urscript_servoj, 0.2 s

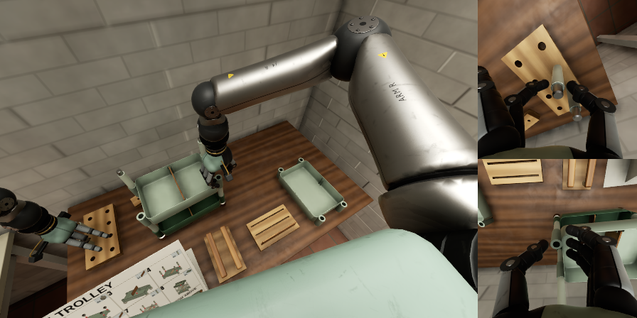R joints 103 19 -111 107 -70 6 73, 475 -54 290, 1 0 -100, -24 97 0, 28, tips 0 -24 145, 23 22 146, 0 22 147, -23 22 147. L joints 83 63 -122 82 -52 2 -4, 474 497 104, 0 0 -100, 42 91 0, 28, tips 0 24 144, 23 -103 129, 0 -21 145, -23 -101 131. Torso joints 810. Base. Camera 128 -19 830, 59 -17 -79, -28 -96 0
servoj([1.7984, 0.3247, -1.9333, 1.8621, -1.2294, 0.1131, 1.2746]) # right
rq_move(198) # right
set_thumb([0.000, -0.024, 0.145]) # right
set_index([0.023, 0.022, 0.146]) # right
set_middle([0.000, 0.022, 0.147]) # right
set_ring([-0.023, 0.022, 0.147]) # right
servoj([1.4537, 1.0987, -2.1227, 1.4233, -0.9139, 0.0311, -0.0762]) # left
rq_move(199) # left
set_thumb([0.000, 0.024, 0.144]) # left
set_index([0.023, -0.103, 0.129]) # left
set_middle([0.000, -0.021, 0.145]) # left
set_ring([-0.023, -0.101, 0.131]) # left
set_torso([0.810])
set_base([0.000, 0.000, 0.0000])

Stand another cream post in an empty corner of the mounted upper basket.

servoj([1.7986, 0.3253, -1.9331, 1.8636, -1.2294, 0.1125, 1.2755]) # right
rq_move(197) # right
set_middle([0.000, 0.022, 0.146]) # right
set_ring([-0.023, 0.021, 0.147]) # right
servoj([1.4234, 1.0860, -2.1219, 1.4047, -0.8818, 0.0260, -0.0773]) # left
rq_move(191) # left
set_thumb([0.000, 0.025, 0.145]) # left
set_middle([0.000, -0.023, 0.146]) # left
set_ring([-0.023, -0.103, 0.129]) # left
set_base([0.000, 0.000, 0.0004])
